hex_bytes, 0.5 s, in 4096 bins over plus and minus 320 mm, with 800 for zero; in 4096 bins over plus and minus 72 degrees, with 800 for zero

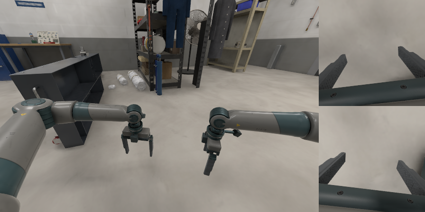R 240 518 372, 0 100 0, -32 0 -95, 128. L -114 537 433, 0 100 0, 99 0 -14, 128. Base. Head 9 29. Camera 780, 0 48 88, 100 0 0

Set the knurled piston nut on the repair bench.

80080080080080080000080080080080080080000BA4B697842800800
